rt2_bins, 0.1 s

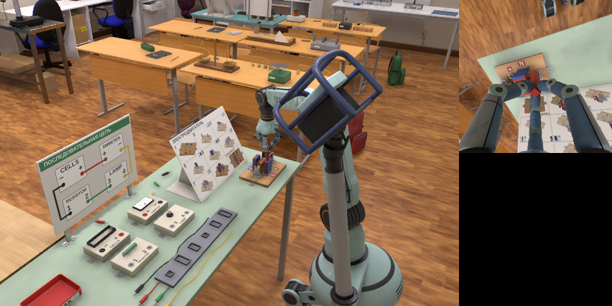R 356 -219 200, -1 -11 -99, 75 65 -8, 10, tips 0 -13 145, 10 6 145, -13 7 145. Base. Camera -204 1185 1054, 40 -76 -51, -88 -47 1

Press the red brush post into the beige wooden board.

0 127 111 126 129 128 146 255 128 128 128 128 129 128 128 126 128 128 128 128
